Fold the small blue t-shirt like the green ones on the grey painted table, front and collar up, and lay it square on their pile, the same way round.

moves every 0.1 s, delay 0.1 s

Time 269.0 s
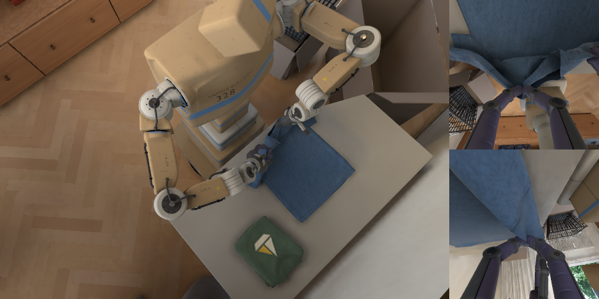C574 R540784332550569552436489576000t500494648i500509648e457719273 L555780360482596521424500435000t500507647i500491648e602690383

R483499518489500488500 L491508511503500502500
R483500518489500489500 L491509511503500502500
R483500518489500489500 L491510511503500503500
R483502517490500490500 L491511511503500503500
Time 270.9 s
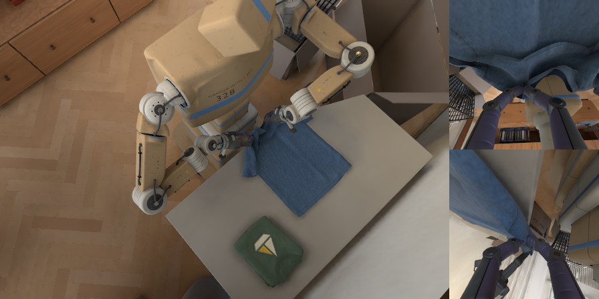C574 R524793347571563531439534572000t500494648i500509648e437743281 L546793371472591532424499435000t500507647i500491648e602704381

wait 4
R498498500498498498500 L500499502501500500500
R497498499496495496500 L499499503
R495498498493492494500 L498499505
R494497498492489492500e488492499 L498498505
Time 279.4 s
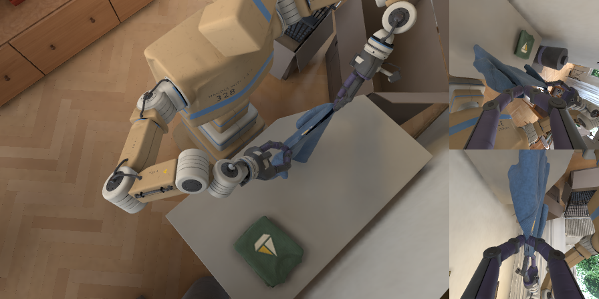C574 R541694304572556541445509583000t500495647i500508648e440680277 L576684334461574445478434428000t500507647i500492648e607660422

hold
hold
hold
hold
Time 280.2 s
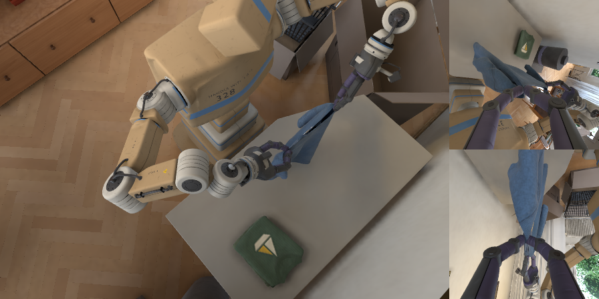C574 R541694304572556541445509583000t500495647i500508648e440680277 L576684334461574445478434428000t500507647i500492648e607660422

hold
hold
hold
hold
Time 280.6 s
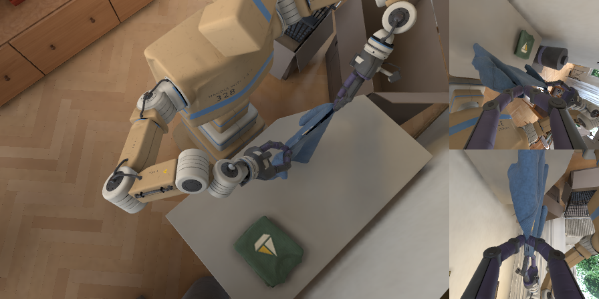C574 R541694304572556541445509583000t500495647i500508648e440680277 L576684334461574445478434428000t500507647i500492648e607660422

hold
hold
hold
hold
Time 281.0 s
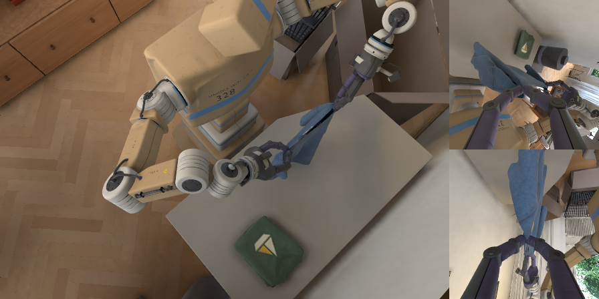C574 R541694304572556541445509583000t500495647i500508648e440680277 L576684334461574445478434428000t500507647i500492648e607660422

hold
hold
hold
hold
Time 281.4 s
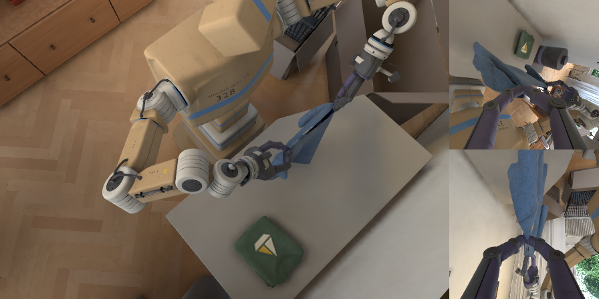C574 R541694304572556541445509583000t500495647i500508648e440680277 L576684334461574445478434428000t500507647i500492648e607660422

hold
hold
hold
hold
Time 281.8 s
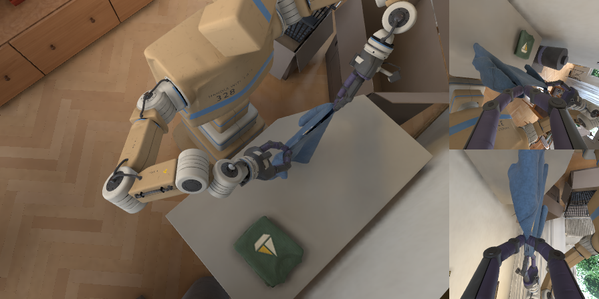C574 R541694304572556541445509583000t500495647i500508648e440680277 L576684334461574445478434428000t500507647i500492648e607660422

hold
hold
hold
hold
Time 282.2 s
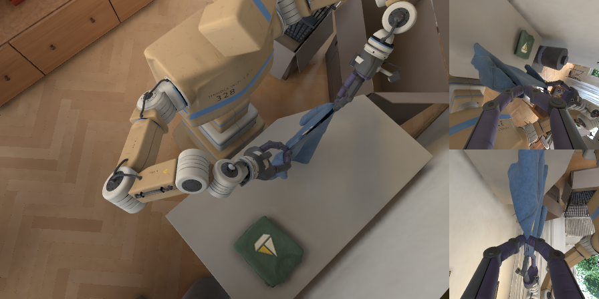C574 R541694304572556541445509583000t500495647i500508648e440680277 L576684334461574445478434428000t500507647i500492648e607660422

hold
hold
hold
hold
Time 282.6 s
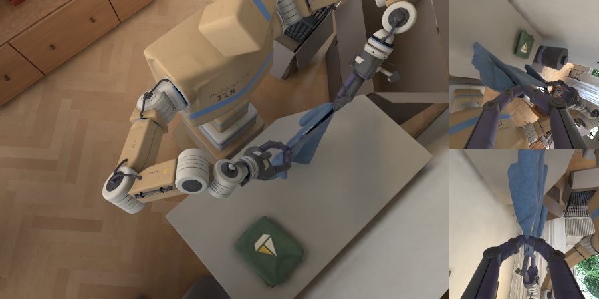C574 R541694304572556541445509583000t500495647i500508648e440680277 L576684334461574445478434428000t500507647i500492648e607660422

hold
hold
hold
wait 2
R502494503499500501500 L501503503500498502500
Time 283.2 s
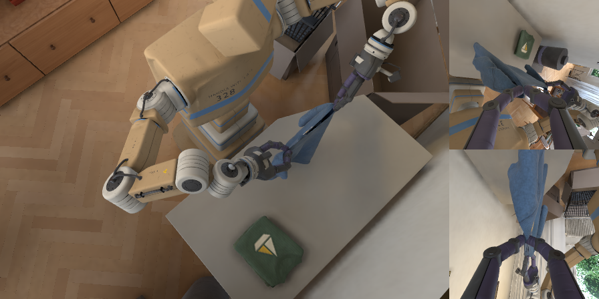C574 R541694304572556541445509583000t500495647i500508648e440680277 L576684334461574445478434428000t500507647i500492648e607660422

R505488506498501502500 L502508504500497504500
R509482510497501503500 L505515505501495507500
R511478512497500503500 L505520505502494509500
R513476514496500504500 L504523504502493511500
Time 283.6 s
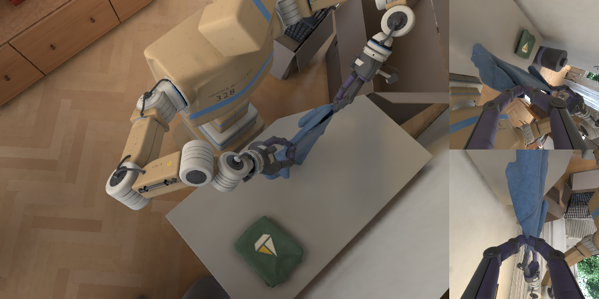C574 R544690306570560539446509583000t500495647i500508648e444675279 L577689334459572444487434426000t500507647i500492648e610664423

R514478515496500504500 L503524504502493512500
R515480516496501504500 L502525503503493512500
R515483516496501504500 L501526502503493512500
R516485517496501503500 L499527500503493513500
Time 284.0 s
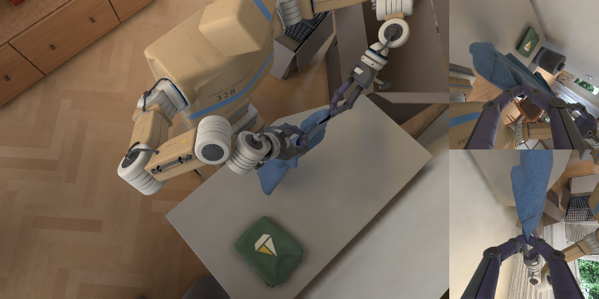C574 R552680312566567535445510583000t500495647i500508648e456662289 L579701335452566442508437422000t500507647i500492648e620678427

R516487517496501502500 L498527499503493513500
R516488516496501502500 L496527498504494513500
R515490516496501502500 L494526497504495513500e508523504
R513493514497501502500 L495522497503495511500
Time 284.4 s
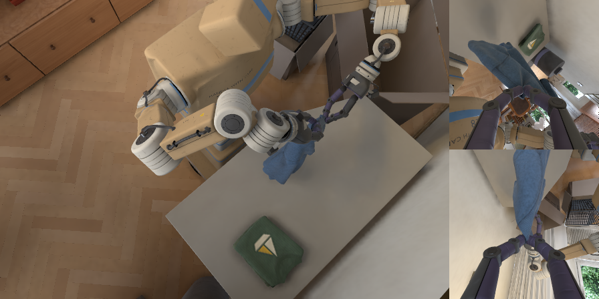C574 R559676318563571531445512583000t500495647i500508648e466654299 L577713334446560441526445421000t500507647i500492647e624689429

R509496510498501501500 L496515498502496508500
L497508499
hold
hold
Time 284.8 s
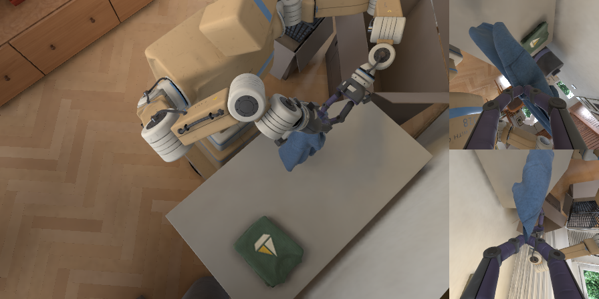C574 R562676321562573529446513583000t500495647i500508648e469653303 L577717334443556440533449421000t500507647i500492647e625693429

hold
hold
hold
Lt500477486i500532480
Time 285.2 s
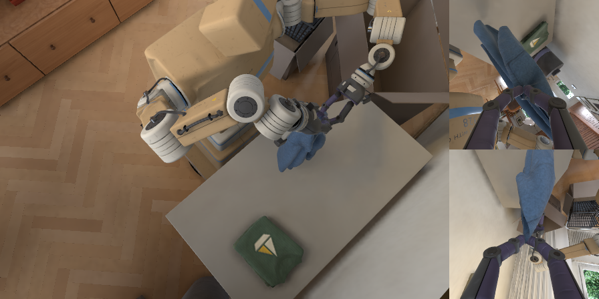C574 R562676321562573529446513583000t500495647i500508648e469653303 L576717334443556440533449421000t500507647i500492647e625693429

Lt500491493i500516490
Lt500509498i500495498
Lt500516499i500485499
Lt500516500i500482501
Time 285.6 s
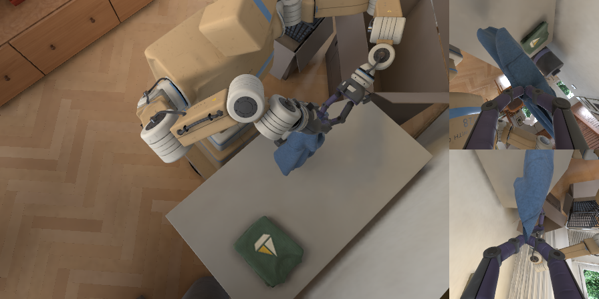C574 R562676321562573529446513583000t500495647i500508648e469653303 L577717334444557440533449421010t500515645i500489645e625693429

L498498500i500487501
Lt500503500i500495501
Lt500499500
hold
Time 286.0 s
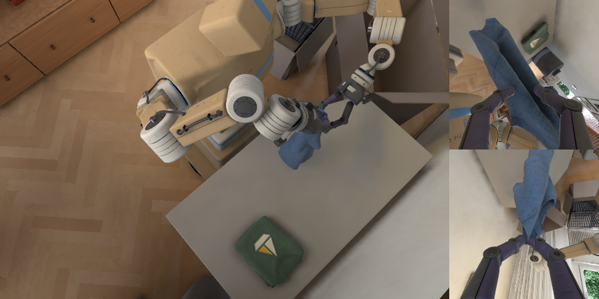C574 R562676321562573529446513583000t500495647i500508648e469653303 L576717334444557440533449421032t500525646i500476647e625693429

hold
hold
hold
hold
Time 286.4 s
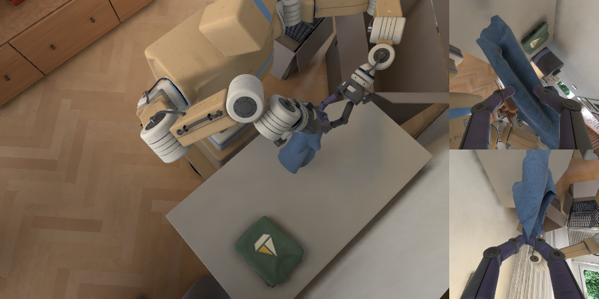C574 R562676321562573529446513583000t500495647i500508648e469653303 L576717334444557440533449421031t500524646i500476647e625693429

L497499499
hold
hold
hold
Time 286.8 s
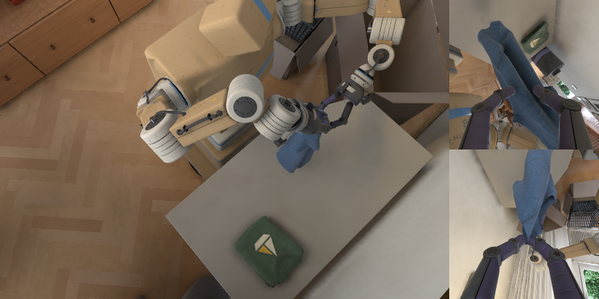C574 R562676321562573529446513583000t500495647i500508648e469653303 L576717333444557440533449421031t500524646i500476647e625693429

hold
L501494502501499502500t500503500i500498500
L505490505503498504500t500506500i500494500
L511489510504497507500t500507500i500493500
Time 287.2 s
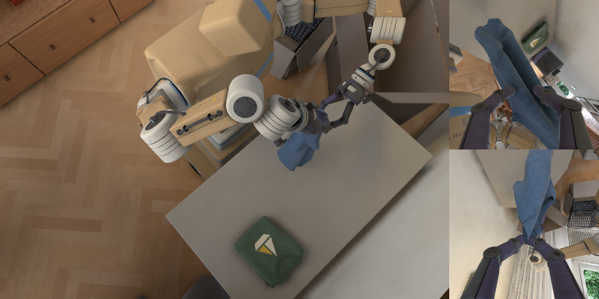C574 R562676321562573529446513583000t500495647i500508648e469653303 L577715334443557440535451420035t500526646i500475647e625692430

L516491514506496509500
L518496516507495511500t500505500i500494500
L517500515507495511500t500505500i500495500
L517507514508495511500
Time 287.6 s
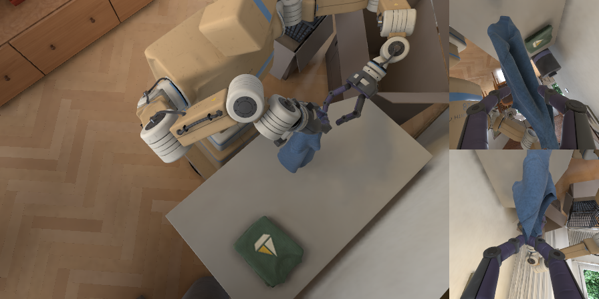C574 R562676321562573529446513583000t500495647i500508648e469653303 L585714340439553442547465419049t500533646i500467647e625694435

L516512514508494512500t500503500i500497500
L514516513508494511500
L514518513507495510500t500502500i500497500
L512518512506496508500i500498500
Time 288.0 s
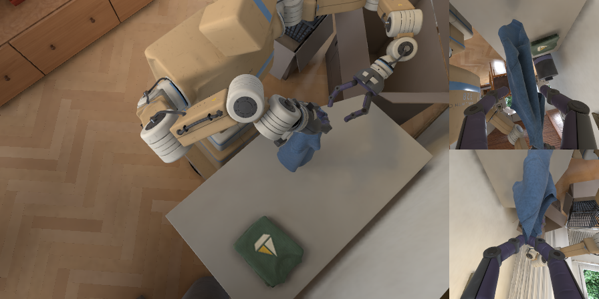C574 R562676321562573529446513583000t500495647i500508648e469653303 L592720345435550443557482420055t500536646i500465647e626699441

L512519512506496508500t500502500i500498500
L512520512506496507500
L512519511505496507500
L509515509504497505500t500501500i500499500
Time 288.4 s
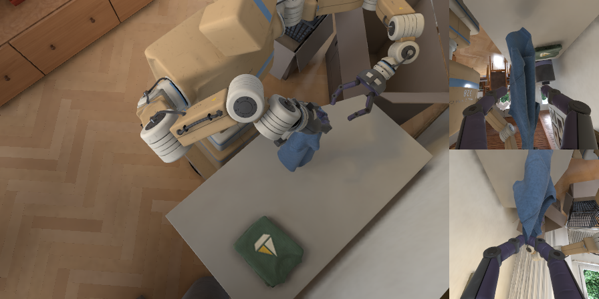C574 R562676321562573529446513583000t500495647i500508648e468653303 L598729350433548443563496423058t500538646i500463647e626704445

L506511506503498504500
L502505503
hold
hold
